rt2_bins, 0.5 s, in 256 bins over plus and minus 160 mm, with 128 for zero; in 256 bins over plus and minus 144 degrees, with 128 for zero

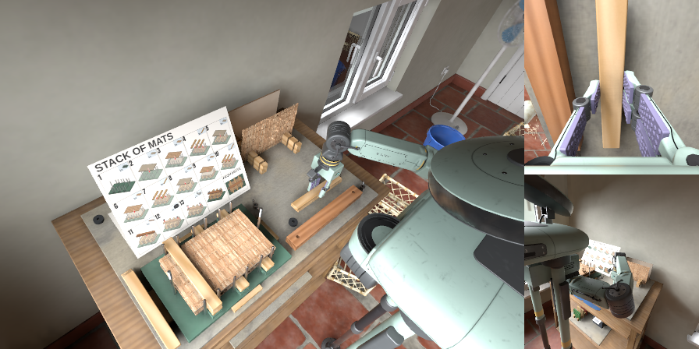R 505 -163 55, 0 0 -100, 100 -2 0, 29. Base. Camera 191 493 891, 43 -49 -76, -66 -75 11

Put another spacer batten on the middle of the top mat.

0 128 179 180 129 129 141 255 128 128 128
